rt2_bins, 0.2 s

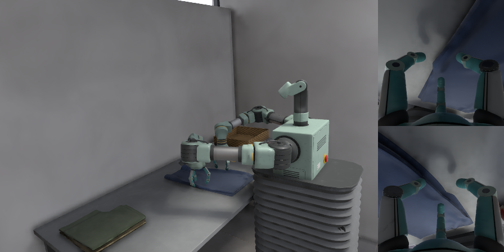R 533 -107 819, 0 -1 -100, -86 -51 1, 69, tips 0 -43 147, 37 21 146, -37 21 147. L 530 159 822, -1 0 -100, 87 -49 0, 69, tips 0 42 147, 37 -22 147, -37 -21 146. Base. Camera -372 1257 1492, 63 -74 -24, -77 -63 -8

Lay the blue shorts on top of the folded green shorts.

0 128 129 121 128 128 128 130 128 128 128 128 128 128 128 128 128 128 130 120 128 128 128 130 128 128 128 128 128 128 128 128 128 128 128 128
